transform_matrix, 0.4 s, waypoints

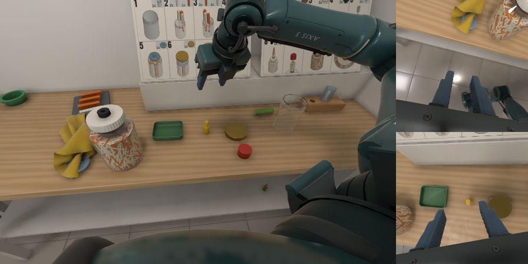R 456 -295 227, 48 -7 -88, -18 -98 -2, 55. L 368 205 225, 40 -16 -90, -40 -92 -1, 28. Camera 99 -41 474, 61 -36 -71, -51 -86 0
right matrix: 0.861 -0.177 0.476 0.456 -0.165 -0.984 -0.068 -0.295 0.480 -0.020 -0.877 0.227; gripper: 0.055
left matrix: 0.827 -0.397 0.399 0.368 -0.361 -0.918 -0.165 0.205 0.431 -0.008 -0.902 0.225; gripper: 0.028

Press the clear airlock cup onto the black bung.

right matrix: 0.833 -0.310 0.458 0.424 -0.278 -0.951 -0.137 -0.432 0.478 -0.013 -0.878 0.211
left matrix: 0.827 -0.396 0.399 0.368 -0.361 -0.918 -0.163 0.205 0.431 -0.009 -0.902 0.224
